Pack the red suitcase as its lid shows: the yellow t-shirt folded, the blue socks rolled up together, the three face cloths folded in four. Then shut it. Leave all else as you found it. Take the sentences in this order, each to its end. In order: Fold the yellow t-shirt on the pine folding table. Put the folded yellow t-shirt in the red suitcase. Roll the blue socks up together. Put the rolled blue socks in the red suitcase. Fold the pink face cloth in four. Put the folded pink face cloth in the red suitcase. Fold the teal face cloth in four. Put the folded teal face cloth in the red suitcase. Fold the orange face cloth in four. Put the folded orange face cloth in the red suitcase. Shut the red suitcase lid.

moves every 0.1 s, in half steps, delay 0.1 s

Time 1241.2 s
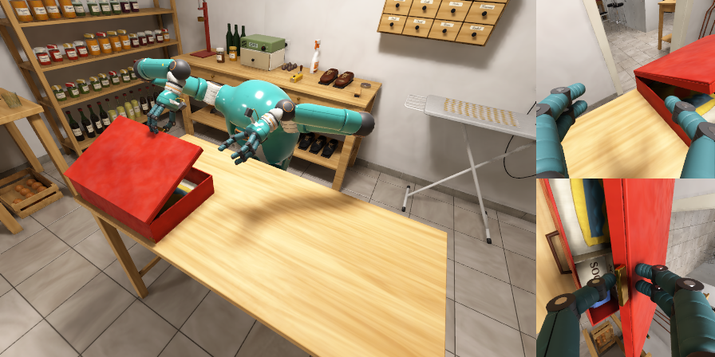C538 R403618463466580450461440430022t500480645i512519646m488519647e368587539 L477606416428537442447524581096t500557645i512444647m488444647e590601464

R502522510496500503500
R503522508496502503500
R504522506496502503500
R504522506496500503500
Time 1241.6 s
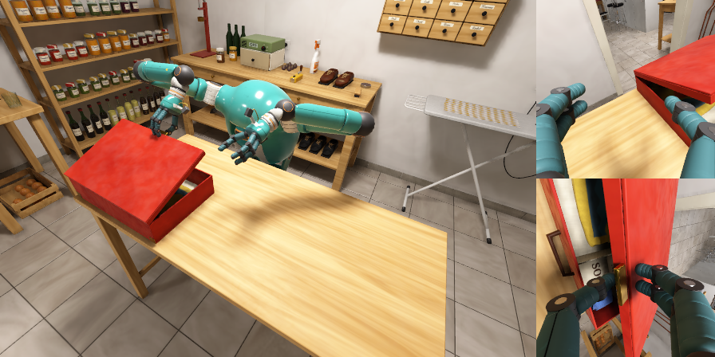C538 R404623465464577448462437433023t500479645i512519646m488519647e367589540 L477606416428537442447524581096t500557645i512444647m488444647e590601464

R503524508496500503500t500501500
R504524506496500503500
R504524506496500503500
R504524506496500503500i500499501
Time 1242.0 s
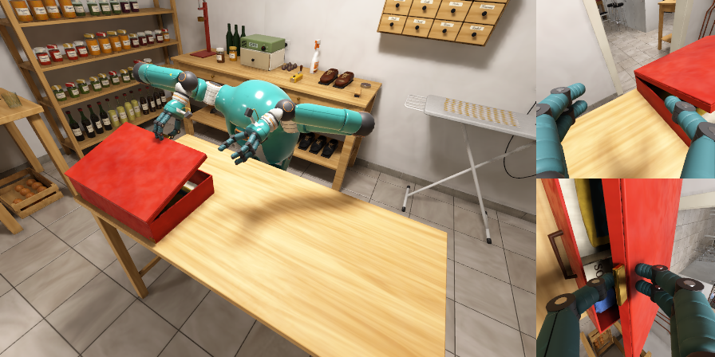C538 R405627466462575446463434434023t500479646i512519646m488519647e366591540 L477606416428537442447524581096t500557645i512444647m488444647e590601464

R502524505496500503500
R503524504496500503500e497502501
R503524504496500503500t500502500i500499500
R503522504495502502500
